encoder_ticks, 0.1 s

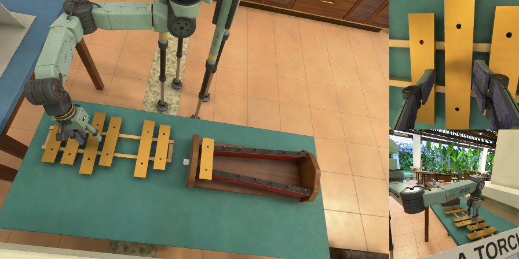R joints 64 89 -81 93 -80 90 10, 757 -110 824, 6 23 -97, 35 -92 -20, 52. Torso joints 585. Base. Camera 906 266 1592, -41 -5 -91, -39 91 13
2776,3064,1131,3109,1134,3071,2159,52,585,0,0,2048

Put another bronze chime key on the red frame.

2781,3045,1115,3113,1120,3054,2154,52,585,0,0,2048
